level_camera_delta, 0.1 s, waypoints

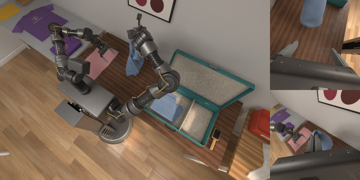R -24 601 686, -22 58 79, 96 0 27, 2. L -278 995 791, 50 82 -29, -50 0 -87, 110. Base. Camera 1261, -3 92 40, 100 3 0

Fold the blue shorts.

R500499500499501499498 L500500500
